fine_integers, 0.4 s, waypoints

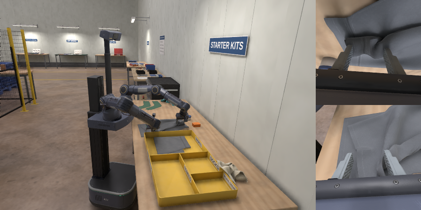R 392 -80 889, -36 78 -51, 91 42 0, 60. L 621 158 871, -21 49 -84, -93 -38 1, 60. Base. Camera 786 -1609 1594, -21 93 -30, 97 22 2
39173,-7953,88897,-11716,-18326,-6685,6022,62059,15819,87089,-22820,15419,6701,6040,0,0,0

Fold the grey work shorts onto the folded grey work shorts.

39932,-9801,91418,-12588,-19672,-5883,6753,62292,15240,89584,-23725,16032,5135,6739,3,-10,0
